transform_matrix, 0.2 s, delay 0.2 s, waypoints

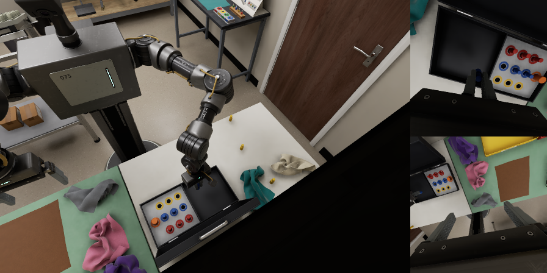R 547 -175 1303, 0 0 -100, 0 -100 0, 110. L 601 248 965, 13 2 -99, 15 -99 0, 13. Base. Camera 880 98 1835, -47 28 -84, 45 89 5
right matrix: 1.000 0.000 -0.001 0.547 0.000 -1.000 0.000 -0.175 -0.001 0.000 -1.000 1.303; gripper: 0.110
left matrix: 0.980 0.151 0.130 0.601 0.149 -0.989 0.023 0.248 0.132 -0.003 -0.991 0.965; gripper: 0.013
base: 0.000 0.000 0.000

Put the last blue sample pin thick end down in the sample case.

right matrix: 1.000 0.000 0.000 0.547 0.000 -1.000 0.000 -0.175 0.000 0.000 -1.000 1.303
left matrix: 0.981 0.139 0.133 0.630 0.138 -0.990 0.020 0.168 0.134 -0.002 -0.991 0.947; gripper: 0.019
base: 0.000 0.000 -0.001
